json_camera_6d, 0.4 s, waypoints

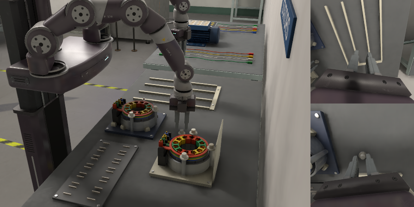R 102 82 1272, 0 89 45, 99 6 -11, 25. L 117 -230 1533, 1 89 45, 62 -36 70, 25. Base. Camera 687, -1 -89 -46
{"right": {"position": [0.102, 0.082, 1.272], "rotation": [0.127, -0.449, 0.885, 0.992, 0.056, -0.114], "gripper": 0.025}, "left": {"position": [0.117, -0.230, 1.533], "rotation": [-0.786, -0.275, 0.554, 0.619, -0.361, 0.698], "gripper": 0.025}, "base": [0.000, 0.000, 0.000]}

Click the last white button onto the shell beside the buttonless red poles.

{"right": {"position": [0.103, 0.085, 1.274], "rotation": [0.123, -0.452, 0.884, 0.992, 0.048, -0.114], "gripper": 0.025}, "left": {"position": [0.116, -0.230, 1.532], "rotation": [-0.786, -0.276, 0.553, 0.618, -0.364, 0.697], "gripper": 0.025}, "base": [0.000, 0.000, 0.000]}
